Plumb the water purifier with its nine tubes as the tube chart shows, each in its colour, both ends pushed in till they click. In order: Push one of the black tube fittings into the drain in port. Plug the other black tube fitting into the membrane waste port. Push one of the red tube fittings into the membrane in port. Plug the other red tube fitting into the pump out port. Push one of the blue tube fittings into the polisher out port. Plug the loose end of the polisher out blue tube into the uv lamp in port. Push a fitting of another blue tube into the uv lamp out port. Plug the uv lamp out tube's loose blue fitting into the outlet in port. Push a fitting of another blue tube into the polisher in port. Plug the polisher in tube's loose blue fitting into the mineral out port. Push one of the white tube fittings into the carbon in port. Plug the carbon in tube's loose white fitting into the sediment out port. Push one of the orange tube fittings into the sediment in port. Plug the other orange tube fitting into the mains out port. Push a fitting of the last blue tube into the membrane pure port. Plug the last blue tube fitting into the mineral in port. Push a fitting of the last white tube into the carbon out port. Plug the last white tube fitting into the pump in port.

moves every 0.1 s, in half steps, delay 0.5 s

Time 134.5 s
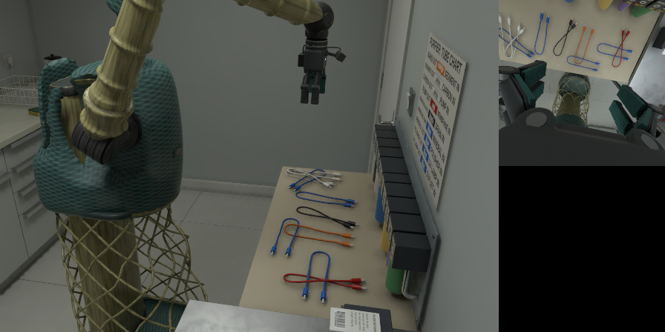C525 R546596579499600501470501404112e448507516

hold
B500500498
B500500492
B500500484
B500500477
B500500469
R499500499 B500500462
B500500455
R499498499 B500500449
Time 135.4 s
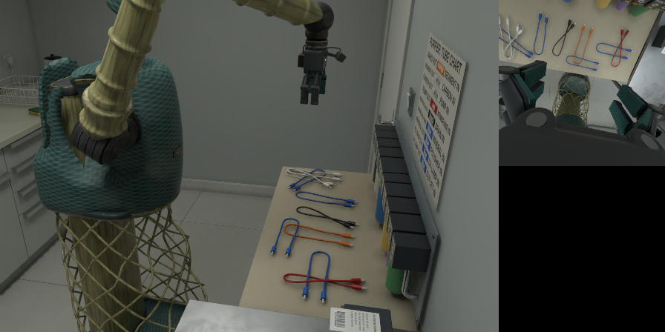C525 R545596577499600501469500405112e447507516

R499498499 B500500443
B500500437
B500500432
B500500428
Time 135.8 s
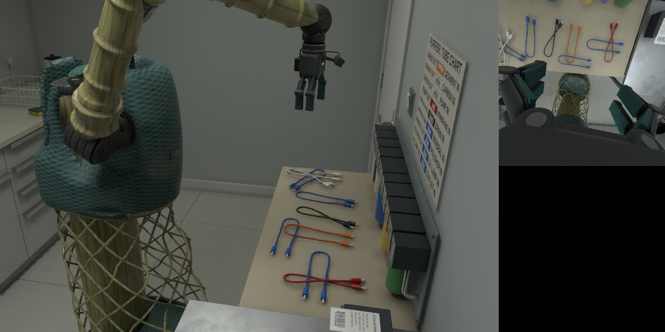C525 R541596561499600501459501409112e438507511

R497500500 B500500425
B500500422
B500500420
B500500418
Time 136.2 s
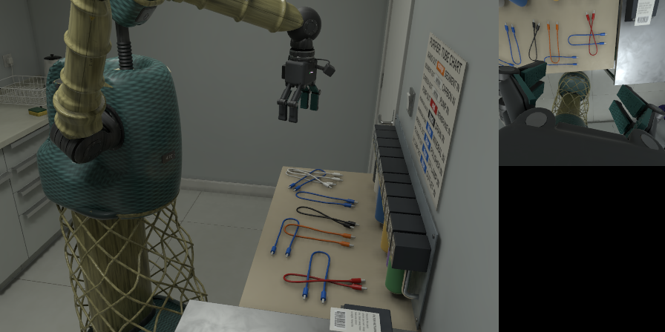C525 R529596534500600501443501417112e419507504

B500500418
B500500418
B500500419
B500500420
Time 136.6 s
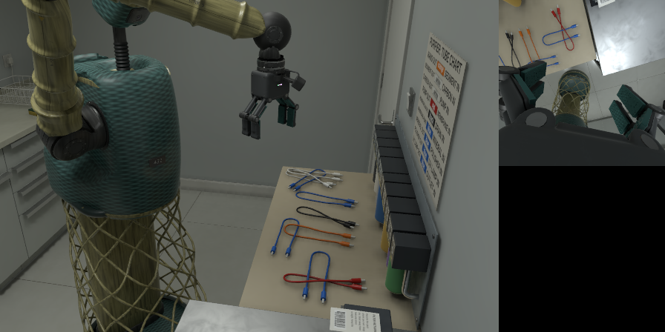C525 R503596500500600501424501435112e387507500

B500500422
B500500426
B500500430
B500500434
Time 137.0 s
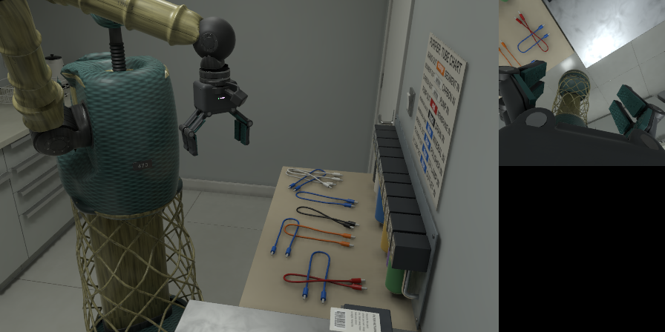C525 R472596476500600501410501456112e359507504

B500500438
R503500500 B500500444
B500500450
B500500456
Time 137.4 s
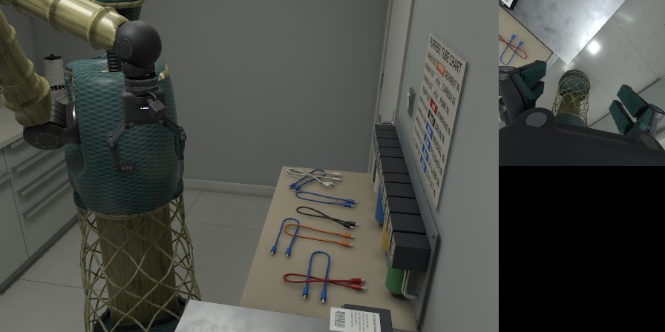C525 R439596461501600501402501478112e335507514

B500500463
B500500471
R503498500 B500500479
B500500486
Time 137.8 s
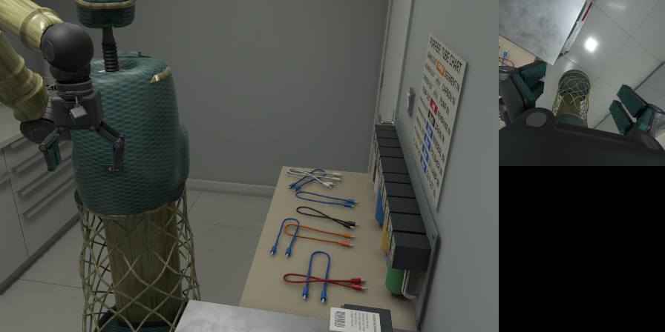C525 R412596454501600501400501495112e319507525

R506500500
B496500499
B486500500
B475500500
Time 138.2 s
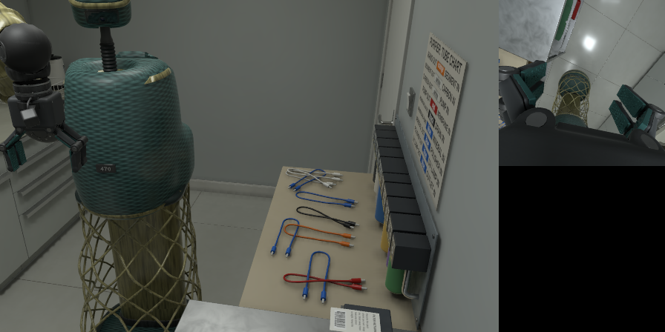C525 R397596453501600501400501505112e311507532

B465500500
B456500500
B448500501
B442500501
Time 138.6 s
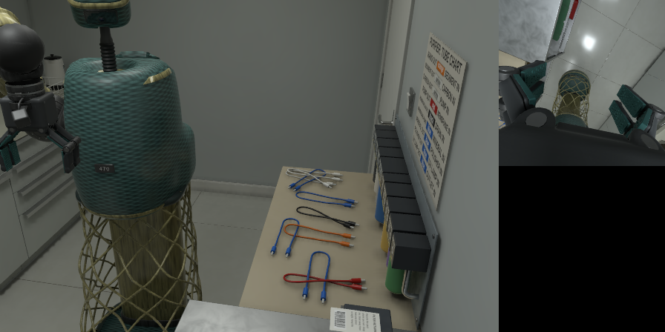C525 R396596454501600501400501506112e311507534

B437500500
B434500500
B434500500
B436500500
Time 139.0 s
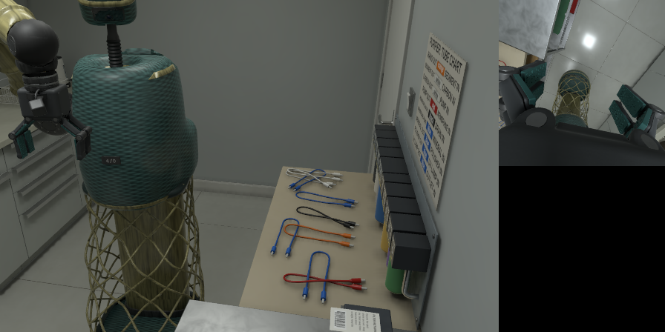C525 R397596471501600501400501506112e312507549

B440500500
B446500500
B454500500
B462500500
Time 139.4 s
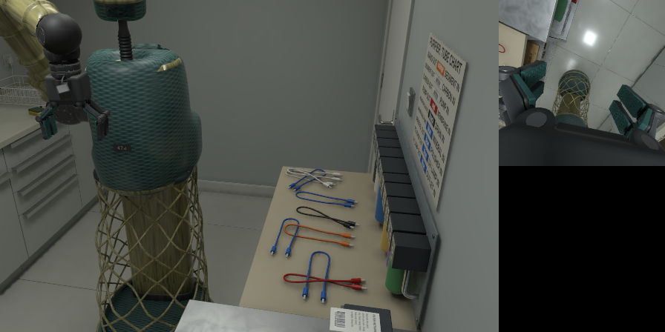C525 R399596503501600501400501506112e314507583

B472500500
B484500500
hold
B499500504
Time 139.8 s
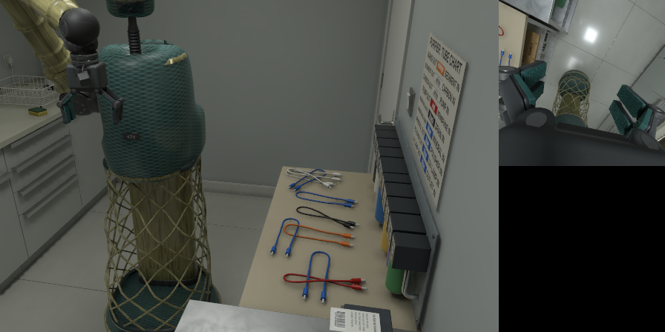C525 R400596527501600500400501506112e315507607

B500500511
B501500519
B501500526
B500500533
